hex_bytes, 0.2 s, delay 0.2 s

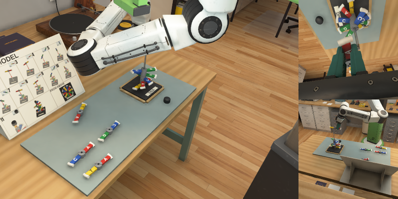R 49 626 1118, 19 94 28, -82 0 57, 15. Base. Camera 1683, 6 63 77, 99 -10 0

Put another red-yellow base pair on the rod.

800800800800800800FFF800800800
